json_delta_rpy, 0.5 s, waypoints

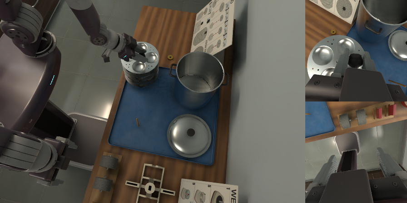R 333 -196 341, 0 0 -100, 0 -100 0, 94. L 439 298 246, 63 27 -73, 40 -92 0, 34. Base. Camera 606 -194 971, -10 37 -92, 97 24 0

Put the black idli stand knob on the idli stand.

{"right": {"position": {"x": -0.1, "y": 0.3, "z": 0.1}, "rotation": {"roll": -0.1, "pitch": -0.1, "yaw": 0.0}}, "left": {"position": {"x": -21.9, "y": 39.3, "z": -11.8}, "rotation": {"roll": 0.3, "pitch": 0.1, "yaw": -0.7}, "grip": 0.26}, "base": {"forward": 0.1, "left": -0.1, "turn_left": 0.0}}
